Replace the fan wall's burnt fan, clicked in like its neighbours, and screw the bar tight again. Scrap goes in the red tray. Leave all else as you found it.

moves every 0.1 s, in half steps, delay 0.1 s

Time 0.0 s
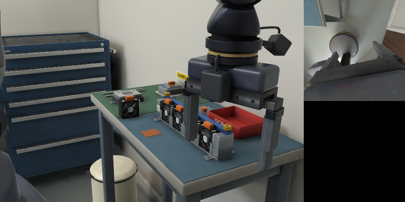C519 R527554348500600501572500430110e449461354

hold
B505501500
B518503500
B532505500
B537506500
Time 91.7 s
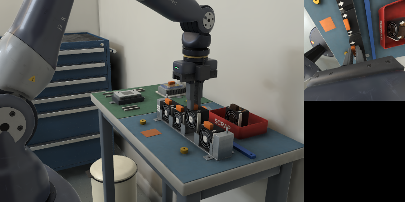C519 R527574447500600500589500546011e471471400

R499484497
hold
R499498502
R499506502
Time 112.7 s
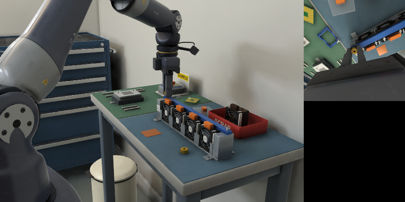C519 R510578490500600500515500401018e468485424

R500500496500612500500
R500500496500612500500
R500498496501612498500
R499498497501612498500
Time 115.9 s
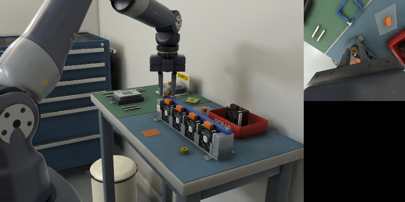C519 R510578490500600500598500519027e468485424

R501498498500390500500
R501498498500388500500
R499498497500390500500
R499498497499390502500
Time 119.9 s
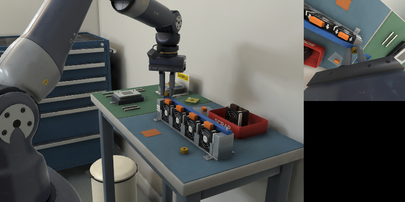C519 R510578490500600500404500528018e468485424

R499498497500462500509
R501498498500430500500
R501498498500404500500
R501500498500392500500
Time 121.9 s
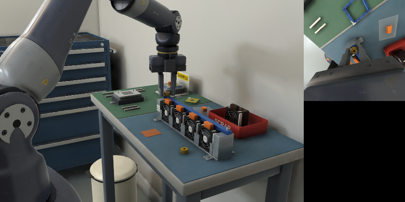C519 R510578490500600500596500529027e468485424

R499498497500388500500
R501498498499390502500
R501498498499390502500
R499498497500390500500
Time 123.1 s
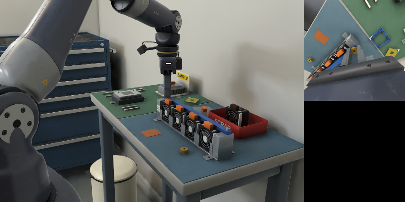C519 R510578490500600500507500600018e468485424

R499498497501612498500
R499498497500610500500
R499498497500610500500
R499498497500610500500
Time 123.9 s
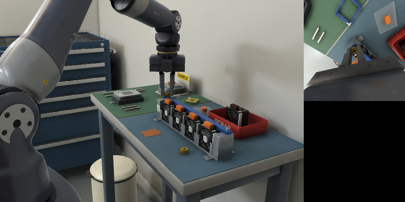C519 R510578490500600500599500484018e468485424

R499498497501612498500
R499498497501612498500
R499498497501610498500
R499498497501610498500
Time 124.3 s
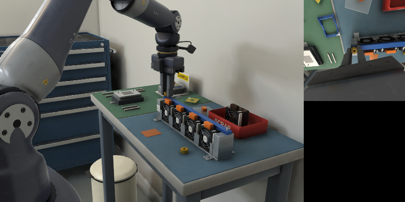C519 R510578490500600500553500415018e468485424

R499498497500610500500
R499498497500612500500
R499498497501612498500
R499498497501612498500
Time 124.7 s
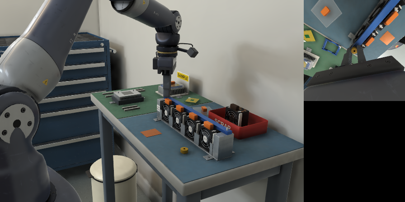C519 R510578490500600500464500407018e468485424

R499498497501612498500
R499498497501612498500
R499498497501610498500
R499498497503612499500
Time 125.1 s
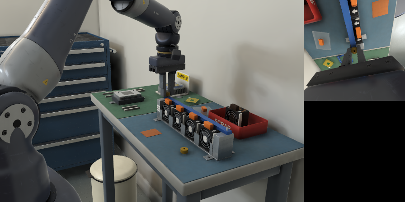C519 R510578490500600499411500455018e468485424

R499498497503606499500
R499498497500580500500
R499498497500552500500
R499498497500526500500
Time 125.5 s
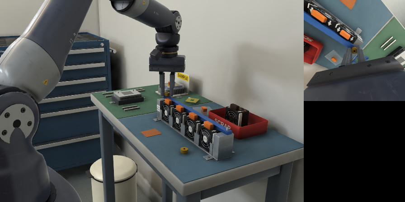C519 R510578490500600500403500525018e468485424

hold
hold
R499498497500484500510
R499498497500462500509
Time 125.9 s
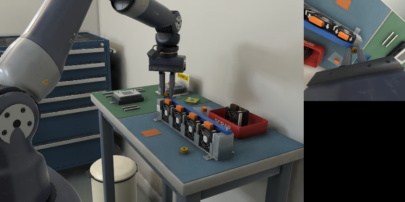C519 R510578490500600500404500527018e468485424

R499498497500430500500
R501498498500404500500
R501498498500392500500
R501498498499388502500
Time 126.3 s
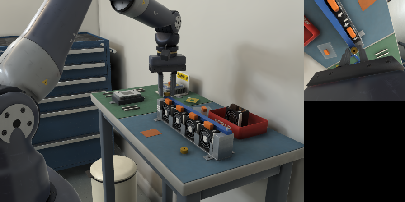C519 R510578490500600500404500470027e468485424

R500498496499388502500
R500500496500390500500
R501498498500388500500
R501498498499388502500
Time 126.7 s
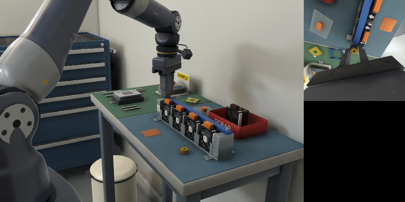C519 R510578490500600500468500405027e468485424

R499498497499390502500
R499498497500388500500
R499498497500388500500
R501498498499388502500
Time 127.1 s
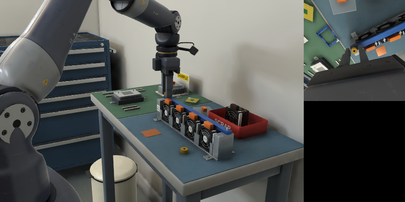C519 R510578490500600500539500408027e468485424

R501498498499388502500
R499498497500390500500
R499498497500390500500
R499498497500388500500
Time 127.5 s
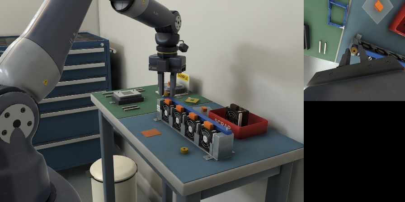C519 R510578490500600500597500477027e468485424

R501498498499388502500
R501498498499388502500
R501500498500390500500
R499498497500390500500
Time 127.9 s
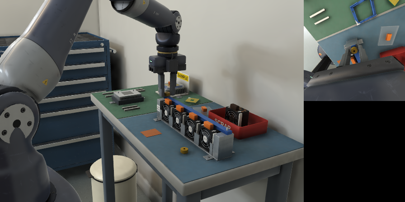C519 R510578490500600500588500548027e468485424

R499498497500388500500
R499498497499388502500
R499498497499390502500
R501498498500392500500
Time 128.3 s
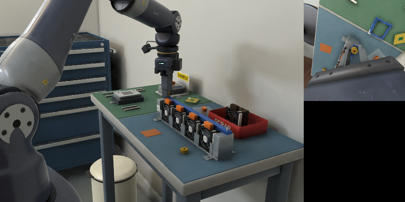C519 R510579490500600500523500597027e468485424

R499498497500418500500
R499498497500452500485
R499498497502492501500
R501498498502528501500
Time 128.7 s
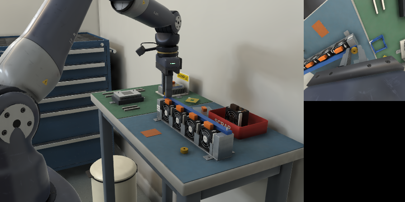C519 R510579490500600500473500596019e468485424

R499498497500568500500
R501498498500598500500
R499498497501608498492
R499498497501612498500
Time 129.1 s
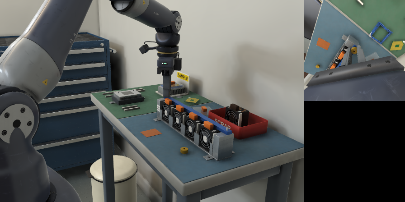C519 R510579490500600500528500596018e468485424

R500498496500610500500
R500498496500610500500
R500498496501610498500
R500498496501612498500
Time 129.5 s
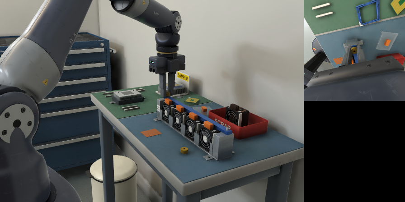C519 R510579490500600500589500545018e468485424

R500498496501612498500
R500498496500612500500
R500498496500612500500
R500498496501612498500
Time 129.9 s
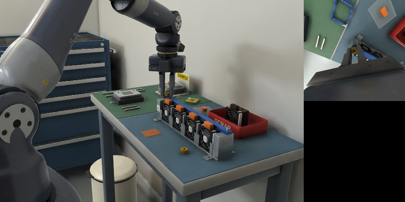C519 R510579490500600500589500454018e468485424

R500498496501610498500
R500498496500612500500
R499498497500612500500
R499498497500610500500
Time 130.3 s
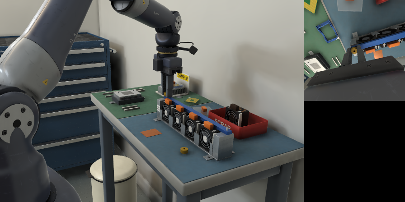C519 R510579490500600500535500406018e468485424

R499498497501612498500
R499498497501612498500
R499498497501612498500
R499498497500612500500
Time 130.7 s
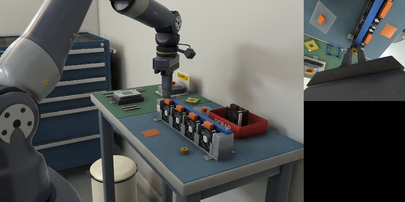C519 R510579490500600500454500411018e468485424

R499498497500610500500
R499498497501610498500
R499496497501610498500
R499496497501606498500
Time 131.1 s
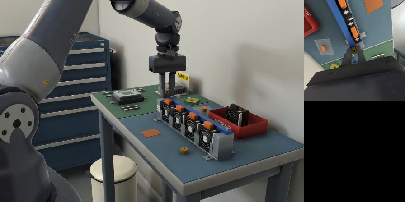C519 R510579490500600500403500474018e468485424

R499496497501582498500
R499496497501552498500
R499496497500526500500
hold
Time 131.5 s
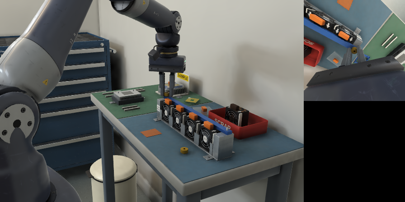C519 R510579490500600500404500527018e468485424

hold
R499498497500484500510
R499498497500462500509
R499498497500430500500
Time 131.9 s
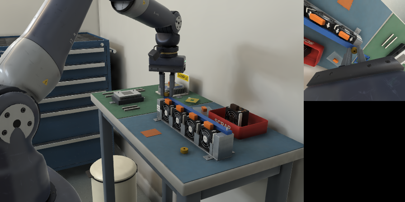C519 R510579490500600500402500520022e468485424

R501498498500404500500
R501498498499392502500
R501498498499390502500
R501500496500388500500
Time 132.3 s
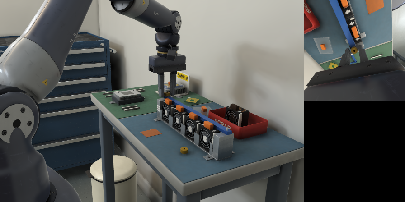C519 R510579490500600499413499451027e468485424

R500500496500390500500
R499498497499388502500
R498498499499388502500
R501498498500390500500
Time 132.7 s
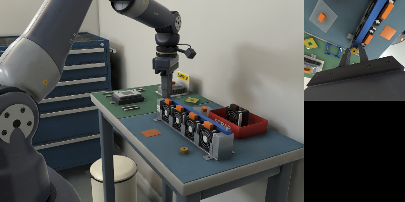C519 R510579490500600499478499402027e468485424

R499498497500388500500
R499498497499390502500
R501498498499390502500
R501498498499390502500
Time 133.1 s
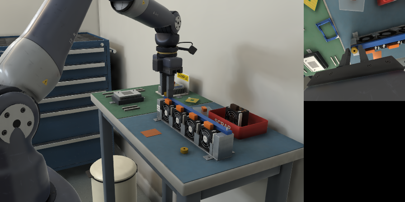C519 R510579490500600500558500418027e468485424

R499498497500390500500
R499498497500388500500
R499498497500388500500
R501498498499388502500
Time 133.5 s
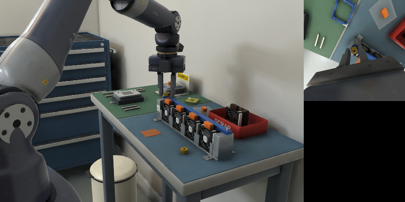C519 R510579490500600500599500488027e468485424

R501498498499388502500
R501498498500388500500
R499498497500390500500
R499498497499388502500
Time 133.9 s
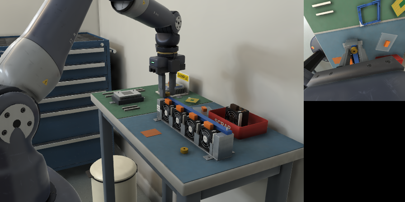C519 R510579490500600500576500566027e468485424

R499498497499390502500
R500498496500388500500
R499498497500394500500
R499498497500420500500
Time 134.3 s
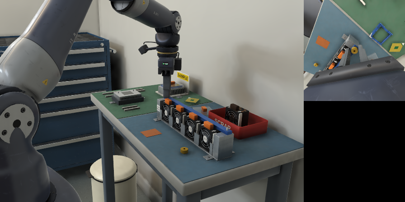C519 R510579490500600500494500600027e468485424

R501498498500450500481
R501498498502490501500
R501498498502528501500
R499498497500562500500
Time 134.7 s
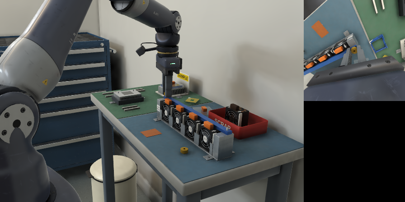C519 R510579490500600500478500597018e468485424

R499498497500586500500
R499498497500596500500
R499498497501598498500
R499498497501598498500
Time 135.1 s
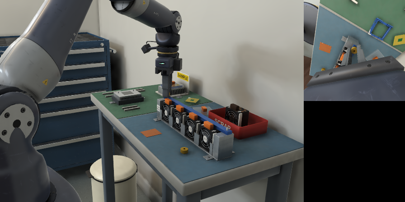C519 R510579490500600500540500592018e468485424

R499498497501596498500
R499498497500598500500
R499498497500598500500
R499498497501598498500
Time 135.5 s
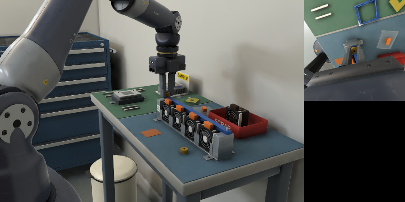C519 R510579490500600500591500542018e468485424

R499498497501598498500
R499498497501598498500
R499498497501598498500
R499498497501596498500
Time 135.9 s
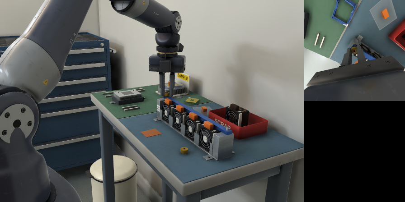C519 R510579490500600500595500470018e468485424

R499498497501598498500
R499498497501598498500
R499498497501594498500
R499498497500572500500
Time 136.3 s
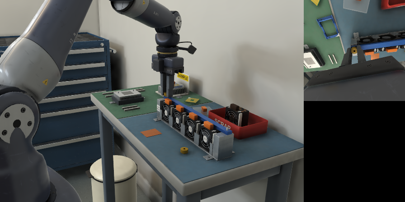C519 R510579490500600500551500414018e468485424

R499498497500550500500
R499498497500524500500
hold
hold
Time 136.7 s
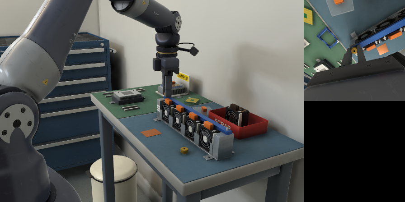C519 R510579490500600500522500403018e468485424

R499498497500524500500
R499498497500548500500
R499498497500554500500
R499498497500554500500
